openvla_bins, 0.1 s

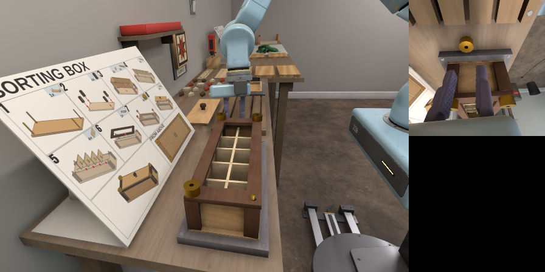R 97 -56 615, 7 97 23, 100 -6 -4, 29. Base. Camera 297, -7 -89 -46

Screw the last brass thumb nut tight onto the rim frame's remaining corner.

128 134 131 128 128 128 102 128 128 128
